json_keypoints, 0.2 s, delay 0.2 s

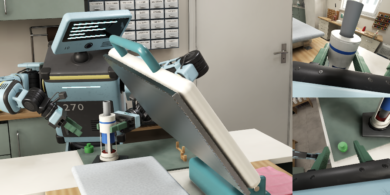R 472 32 100, -13 76 -64, 98 17 1, 63. L 610 160 149, 77 -64 -6, -64 -77 0, 57. Camera 2248 371 622, -98 -4 -22, -3 100 -3
{"right": {"points": [487.2, -58.4, 176.9, 430.8, 25.2, 99.8, 512.3, 39.6, 100.2]}, "left": {"points": [517.1, 236.3, 156.2, 585.1, 130.4, 149.1, 634.0, 189.7, 149.2]}}

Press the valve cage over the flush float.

{"right": {"points": [487.3, -58.3, 176.8, 430.9, 25.2, 99.7, 512.3, 39.6, 100.1]}, "left": {"points": [517.2, 235.7, 145.0, 588.2, 133.9, 135.3, 630.7, 185.4, 135.4]}}
